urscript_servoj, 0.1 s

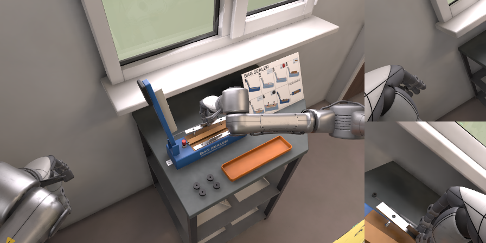R joints 35 34 -53 106 11 -80 68, 655 -141 823, 7 -1 -100, 100 -6 7, 0, tips 17 42 134, 24 56 134, 8 54 134, -11 47 60. L joints 23 81 -33 130 51 -60 58, 562 366 971, -1 -9 -100, -100 6 0, 104, tips 9 10 133, 25 -112 135, 6 -113 135, -11 -113 131. Torso joints 731. Base. Camera 152 238 1506, 60 -32 -73, -52 -85 -5
servoj([0.6147, 0.5920, -0.9269, 1.8451, 0.1871, -1.3883, 1.1826]) # right
rq_move(255) # right
set_thumb([0.017, 0.042, 0.134]) # right
set_index([0.024, 0.056, 0.134]) # right
set_middle([0.008, 0.054, 0.134]) # right
set_ring([-0.011, 0.047, 0.060]) # right
servoj([0.4065, 1.4200, -0.5685, 2.2710, 0.8837, -1.0425, 1.0110]) # left
rq_move(0) # left
set_thumb([0.009, 0.010, 0.133]) # left
set_index([0.025, -0.112, 0.135]) # left
set_middle([0.006, -0.113, 0.135]) # left
set_ring([-0.011, -0.113, 0.131]) # left
set_torso([0.731])
set_base([0.000, 0.000, 0.0000])

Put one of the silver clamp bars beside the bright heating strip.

servoj([0.6358, 0.5816, -0.9243, 1.7913, 0.2045, -1.3450, 1.1609]) # right
set_thumb([0.018, 0.066, 0.123]) # right
set_index([0.022, 0.046, 0.129]) # right
set_middle([0.006, 0.044, 0.129]) # right
servoj([0.4068, 1.4194, -0.5689, 2.2700, 0.8839, -1.0424, 1.0102]) # left
